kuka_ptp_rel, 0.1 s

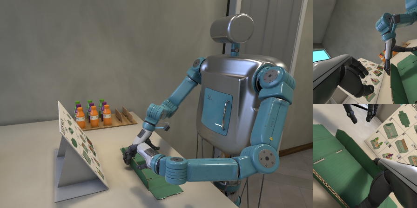R joints 37 16 -50 99 17 -87 43, 462 -68 881, -17 -3 -99, 97 15 -17, 96, tips 15 -37 105, 22 130 107, 4 130 108. L joints 36 24 -27 72 111 -54 -81, 550 88 967, 26 -66 -71, -26 66 -71, 31, tips 15 -24 124, 21 -70 126, 4 -70 125. Torso joints 371. Base. Camera 787 809 1408, -39 -88 -27, -92 40 2

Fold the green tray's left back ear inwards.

L: GRIP(40.0)
L: SET_thumb({thumb_x 0.0, thumb_y 11.0, thumb_z 1.0})
L: SET_index({index_x -1.0, index_y -12.0, index_z 1.0})
L: SET_middle({middle_x 0.0, middle_y 13.0, middle_z -12.0})
